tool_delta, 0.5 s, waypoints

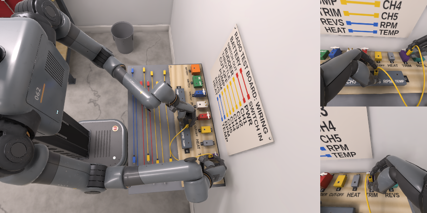R 260 786 88, 3 78 62, 97 12 -19, 10, tips 17 28 123, 25 65 124, 6 44 73, -13 41 65. L 166 801 245, 11 79 -60, -93 -13 -34, 10, tips 17 -28 124, 25 -65 125, 6 -44 73, -13 -41 65. Base. Camera 850, 5 92 38, 100 -5 0

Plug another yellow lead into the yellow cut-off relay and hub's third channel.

R499501486500500500493t501504500i500498499m500500500r500500502 L499498480500500500491t501495499i500504499m500500502r500500501
